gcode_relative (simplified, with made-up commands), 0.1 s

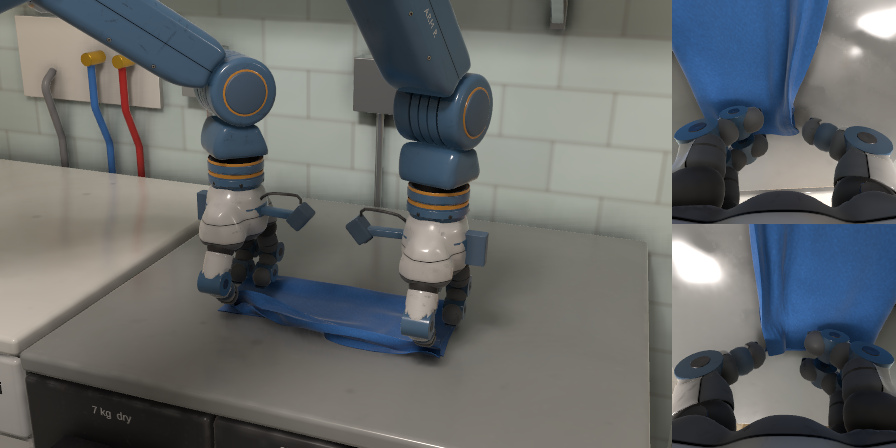R 499 -407 883, -1 -1 -100, 100 -2 -1, 33, tips 0 -28 108, 15 27 110, -15 27 109. L 511 -185 884, -1 0 -100, -100 1 1, 32, tips 0 28 108, 15 -27 110, -15 -27 109. Camera -211 -559 1252, 88 32 -35, 34 -94 1

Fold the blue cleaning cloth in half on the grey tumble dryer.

T1 G91 G1 X-1.5 Y-0.4 Z13.3 A0.0 B0.0 C0.0 S32.5
T2 G91 G1 X-0.9 Y0.8 Z13.8 A0.0 B0.0 C0.0 S32.3
